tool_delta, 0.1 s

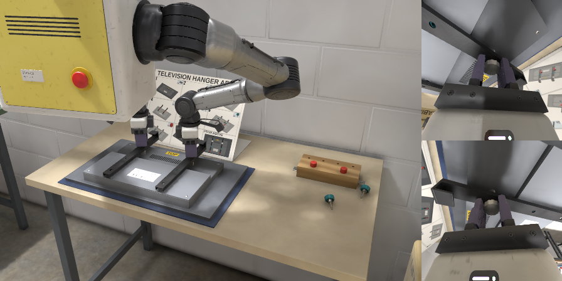R -75 638 1190, 1 100 0, 4 0 -100, 28. L -257 639 1274, 0 100 0, -5 0 100, 27. Base. Camera 1531, -1 45 89, 100 1 0

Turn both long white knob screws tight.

R500499500500499554473 L498499500500500559473 B500500500
